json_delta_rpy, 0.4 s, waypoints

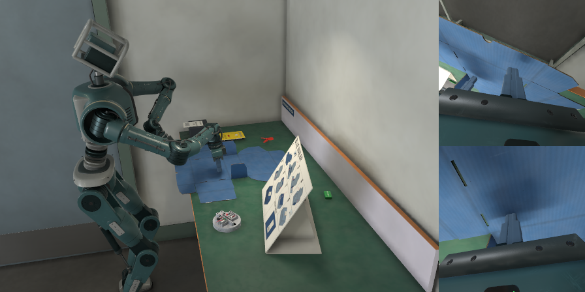R 517 -59 29, 11 -1 -99, 1 100 -1, 0. L 323 76 46, 51 -22 -83, 0 97 -25, 0. Base. Camera 292 -1763 944, 12 90 -42, 99 -16 -6

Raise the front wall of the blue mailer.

{"right": {"position": {"x": -0.5, "y": 0.0, "z": -0.3}, "rotation": {"roll": 0.0, "pitch": 0.1, "yaw": 0.0}}, "left": {"position": {"x": -39.9, "y": -25.6, "z": -29.7}, "rotation": {"roll": -3.0, "pitch": -4.5, "yaw": 0.8}}, "base": {"forward": -0.1, "left": 0.0, "turn_left": 0.0}}
